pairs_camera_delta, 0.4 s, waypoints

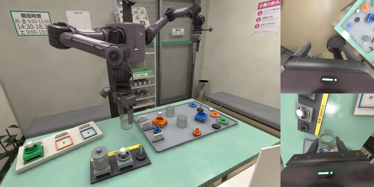R -65 114 614, 5 93 35, -68 -22 70, 57. L 436 -335 1054, 5 94 35, -53 32 -79, 110. Base. Camera 452, -5 -94 -35

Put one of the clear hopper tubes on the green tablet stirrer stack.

R: position x=-98 y=+3 z=-22 rotation rx=-0.5 ry=-0.2 rz=+0.2 grip=-10 | L: position x=+0 y=+0 z=+0 rotation rx=-0.1 ry=+0.0 rz=+0.0 | base forward=+0 left=+0 turn_left=+0.0
